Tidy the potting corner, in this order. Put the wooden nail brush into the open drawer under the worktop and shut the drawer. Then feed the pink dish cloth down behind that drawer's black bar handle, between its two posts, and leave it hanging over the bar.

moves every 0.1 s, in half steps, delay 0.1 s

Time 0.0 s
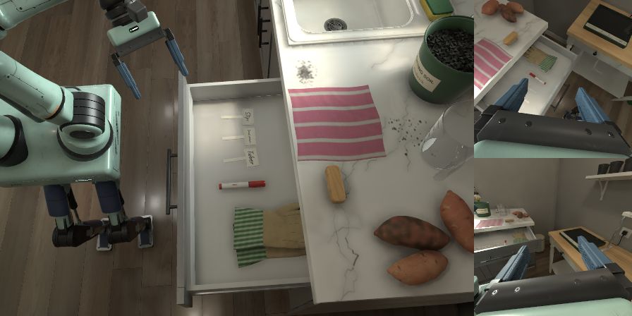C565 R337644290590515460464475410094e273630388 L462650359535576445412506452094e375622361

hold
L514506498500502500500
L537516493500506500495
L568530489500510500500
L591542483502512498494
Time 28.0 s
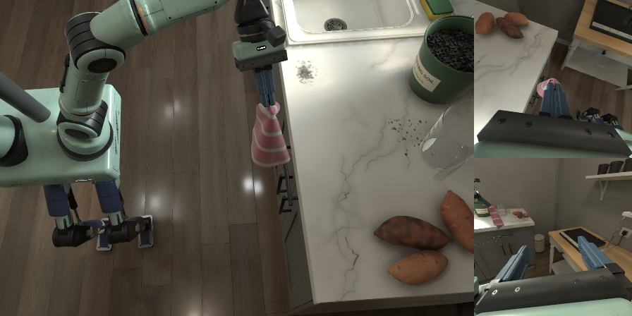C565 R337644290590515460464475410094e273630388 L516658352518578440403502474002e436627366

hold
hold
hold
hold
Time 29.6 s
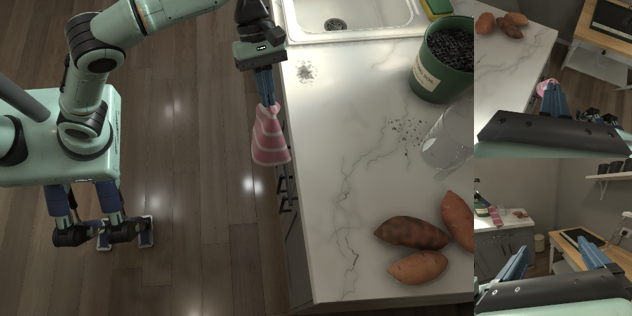C565 R337644290590515460464475410094e273630388 L516658352518578440403502474002e436627366

hold
hold
hold
hold
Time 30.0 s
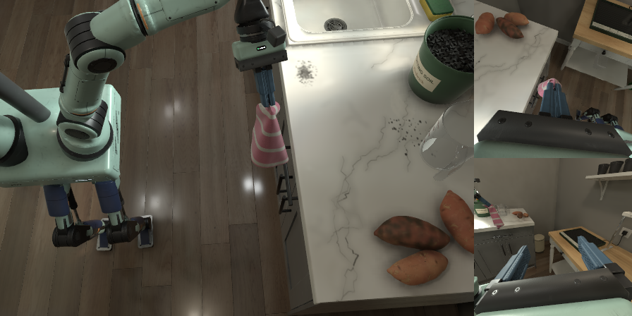C565 R337644290590515460464475410094e273630388 L516658352518578440403502474002e436627366

hold
hold
hold
hold
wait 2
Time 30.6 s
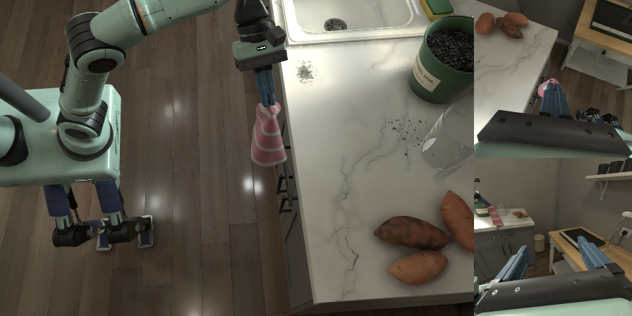C565 R337644290590515460464475410094e273630388 L516658352518578440403502474002e436627366

hold
hold
hold
hold
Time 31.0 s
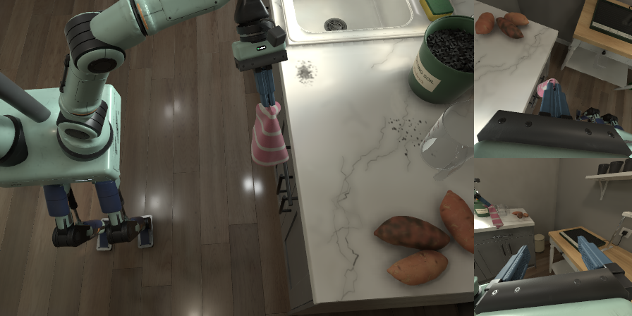C565 R337644290590515460464475410094e273630388 L516658352518578440403502474002e436627366

hold
hold
hold
hold
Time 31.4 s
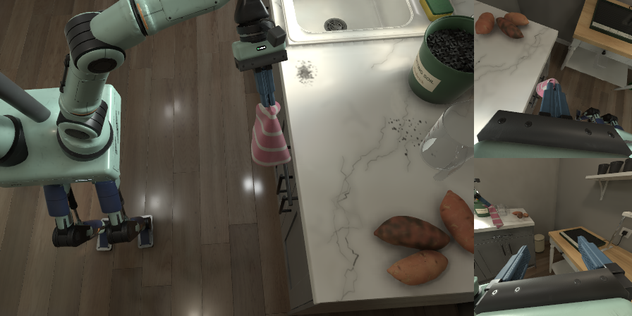C565 R337644290590515460464475410094e273630388 L516658352518578440403502474002e436627366

hold
hold
hold
hold
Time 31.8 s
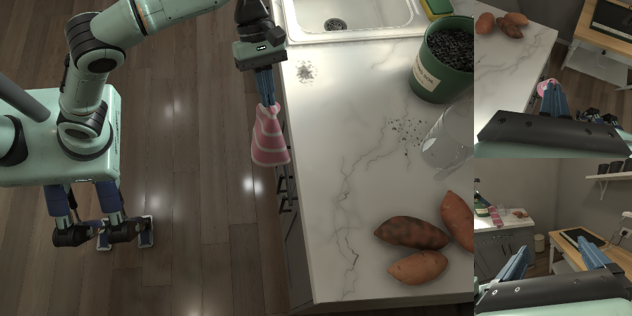C565 R337644290590515460464475410094e273630388 L516658352518578440403502474002e436627366

hold
hold
hold
hold
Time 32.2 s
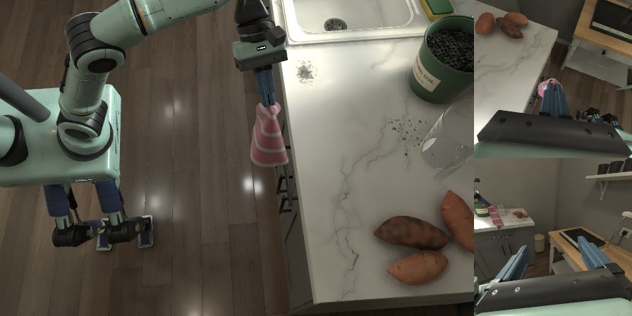C565 R337644290590515460464475410094e273630388 L516658352518578440403502474002e436627366

hold
hold
hold
hold
hold
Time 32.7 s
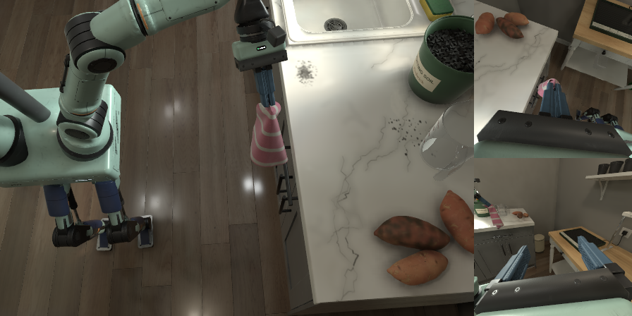C565 R337644290590515460464475410094e273630388 L516658352518578440403502474002e436627366

hold
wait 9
L506524501
L512550502
L522566501
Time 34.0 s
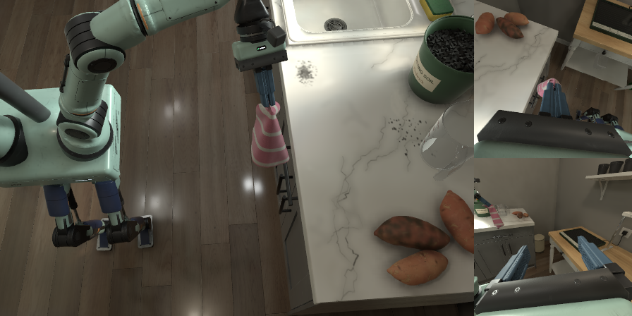C565 R337644290590515460464475410094e273630388 L517658352518578440403502474002e436627366

L528566502
L534560502
L534558502
L532556504
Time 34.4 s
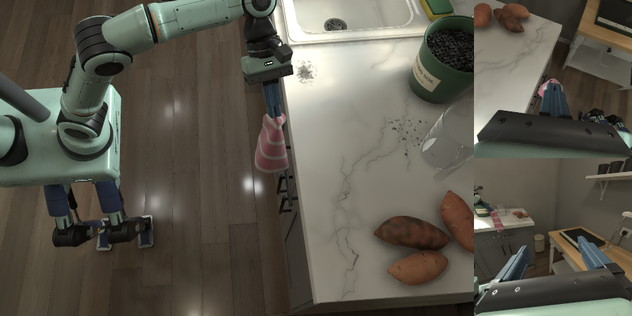C565 R337644290590515460464475410094e273630388 L520669352518578440403502474002e439629365

L526554503
L520552505
L516550504
L514548504
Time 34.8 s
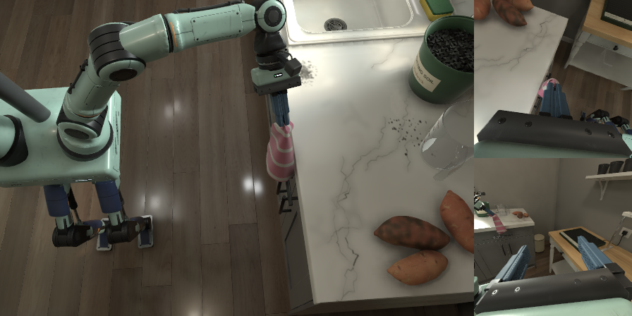C565 R337644290590515460464475410094e273630388 L526679352518578440403502474002e444632365

L512544502
L506530501
hold
hold
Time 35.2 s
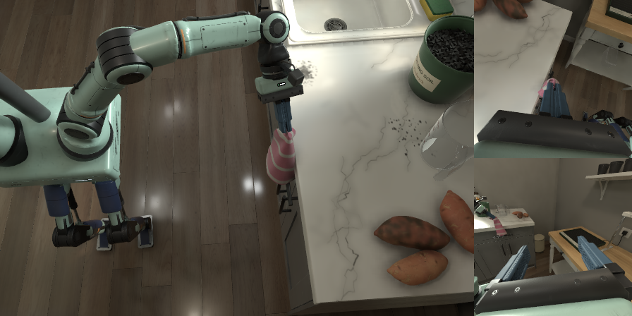C565 R337644290590515460464475410094e273630388 L528688353518578440403502474002e447635365

L500500500
hold
hold
hold
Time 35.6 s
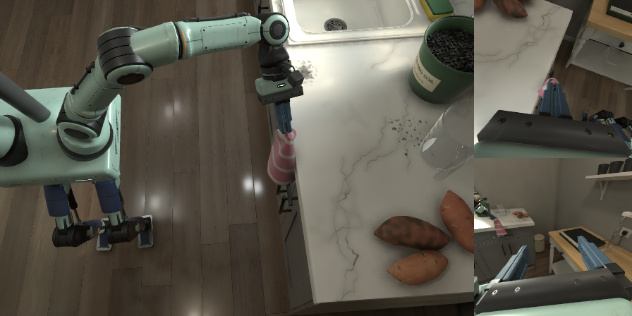C565 R337644290590515460464475410094e273630388 L528688353518578440403502474002e447635365

hold
hold
hold
hold
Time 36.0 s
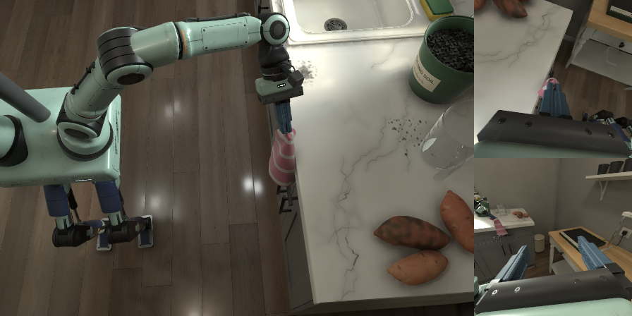C565 R337644290590515460464475410094e273630388 L528688353518578440403502474002e447635365

hold
hold
hold
hold
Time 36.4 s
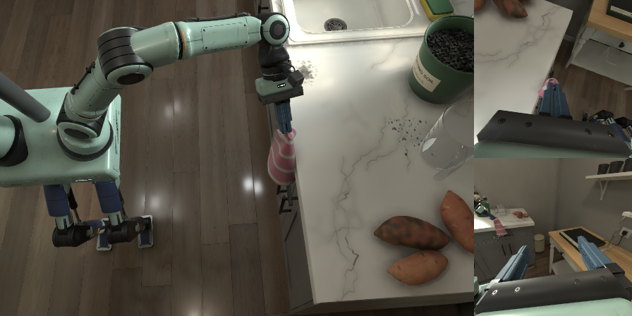C565 R337644290590515460464475410094e273630388 L528688353518578440403502474002e447635365

hold
hold
hold
hold
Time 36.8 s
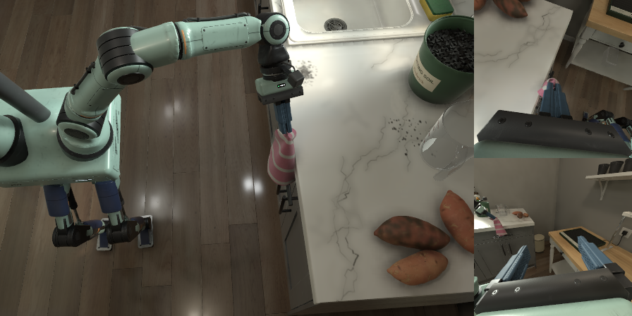C565 R337644290590515460464475410094e273630388 L528688353518578440403502474002e447635365

hold
hold
hold
hold
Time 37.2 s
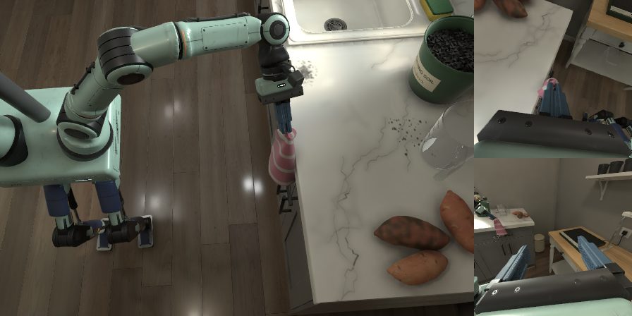C565 R337644290590515460464475410094e273630388 L528688353518578440403502474002e447635365

hold
hold
hold
hold
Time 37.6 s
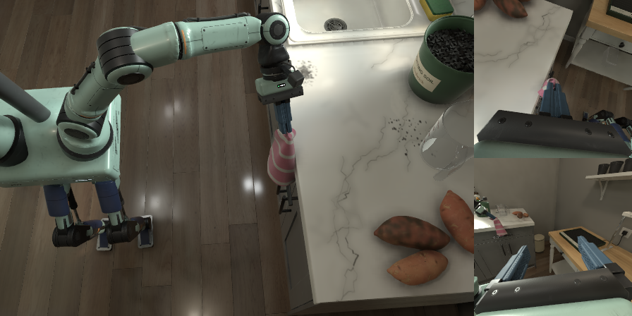C565 R337644290590515460464475410094e273630388 L528688353518578440403502474002e447635365

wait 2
L502500500498492500500
L504502501498482500500
L506502501498470500500
L506504501500462500500
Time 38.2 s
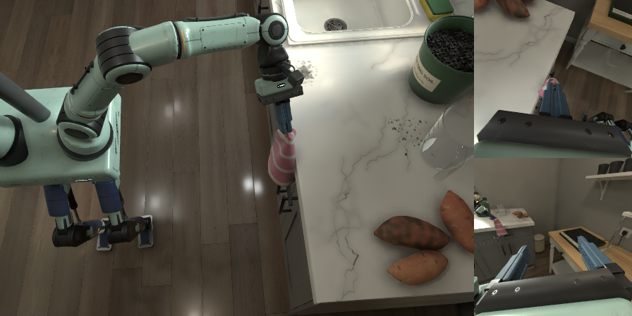C565 R337644290590515460464475410094e273630388 L529688353521577440405502470002e446634365

L506504501500458500500
L506504501500456500500
L508504501500456500500
L508504501500456500500
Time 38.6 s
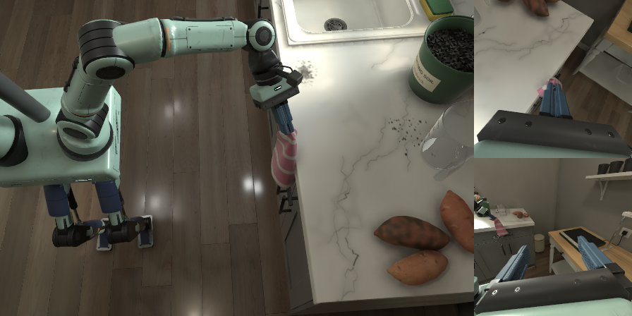C565 R337644290590515460464475410094e273630388 L530689353534577447415501447002e439629364

L508504503498456500500
L506504503498456500500
L506508503498454500500
L506512503500454500500
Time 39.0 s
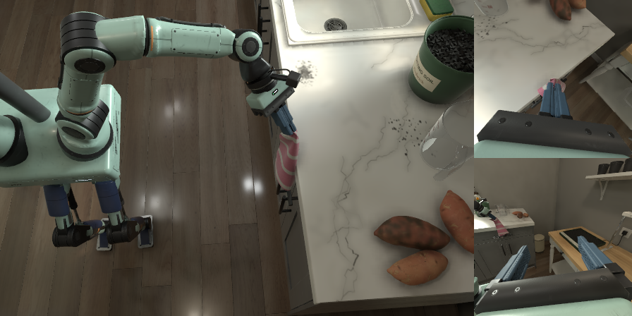C565 R337644290590515460464475410094e273630388 L531690354546577456430501429002e432625365

L506514503500456500500
L505514505500456500500
L506512503500458500500
L504514502500460500500
